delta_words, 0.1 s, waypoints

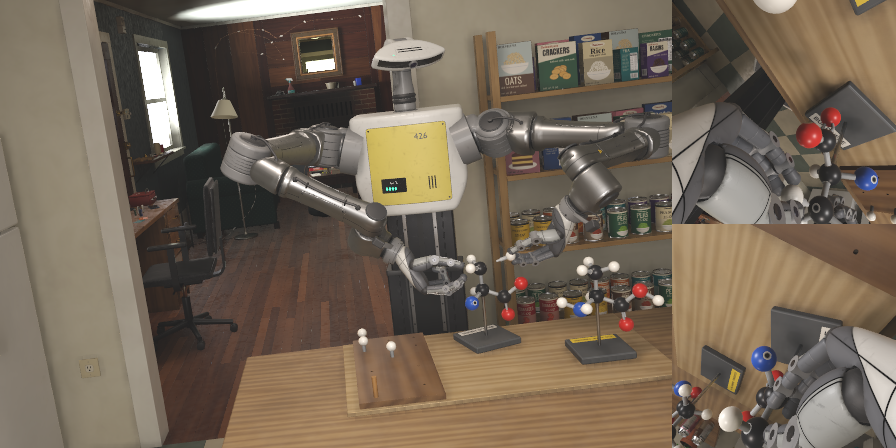R 226 469 1673, 97 -6 -21, 5 100 -7, 13, tips 16 36 134, 26 65 136, 7 65 136, -11 43 71. L 352 435 1647, -96 26 12, -28 -74 -61, 12, tips 16 -35 134, 26 -64 135, 7 -64 135, -11 -47 60. Base. Camera 648, -2 19 98, 99 12 0

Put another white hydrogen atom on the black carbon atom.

R up 1 away 1 close 1t500500500r500500500 L left 1 away 1 tipaway 0 close 12t501487496i499506498m500507497r500500500 B500500500
